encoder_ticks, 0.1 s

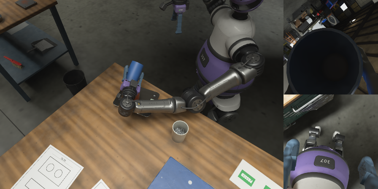R joints 139 6 -99 79 -41 97 -108, 376 22 307, 0 0 -100, 0 -100 0, 100. L joints 70 21 -23 37 -57 107 -106, 613 195 176, -24 -97 -2, 84 -22 49, 70. Torso joints 241. Camera 620 863 897, -4 -59 -81, -99 10 -3
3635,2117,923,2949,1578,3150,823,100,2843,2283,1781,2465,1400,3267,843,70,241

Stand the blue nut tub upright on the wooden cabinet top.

3635,2117,923,2949,1578,3150,823,100,2886,2285,1739,2479,1342,3261,816,61,241
